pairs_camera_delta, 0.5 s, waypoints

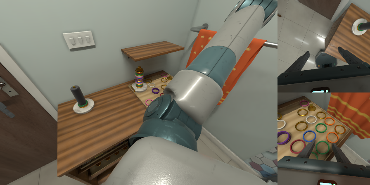R 334 21 820, 24 18 95, 93 25 -28, 76. L -494 120 315, 0 75 66, 40 -60 69, 128. Base. Head -66 41. Camera 604, 0 -75 -66

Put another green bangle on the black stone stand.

R: position x=-1 y=+17 z=+16 | L: position x=+0 y=+0 z=+1 | base forward=+0 left=+0 turn_left=+0.0
